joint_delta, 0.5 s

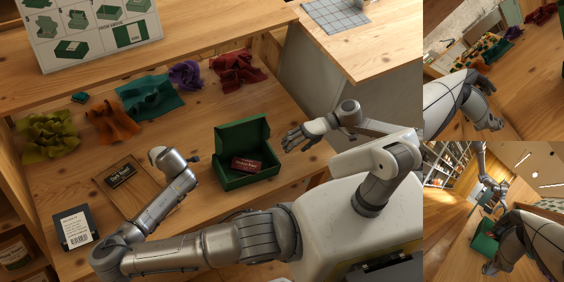R joints 32 53 -57 85 -42 53 79, 517 -141 97, -2 50 -87, -4 87 50, 79, tips 11 3 134, 25 98 135, 7 99 136, -12 99 131. L joints 17 62 -42 123 21 -70 69, 556 347 102, -1 0 -100, -99 -16 1, 62, tips 12 -12 134, 25 -90 136, 6 -90 135, -12 -90 131. Torso joints 804. Base. Camera -277 500 1433, 55 -21 -81, -29 -95 5

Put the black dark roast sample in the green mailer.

R500501500502500500501501t500499500i500500500m500500500r500500500 L545484526318539542505501t500500500i500500500m500501500r500501500 T499 B500500500
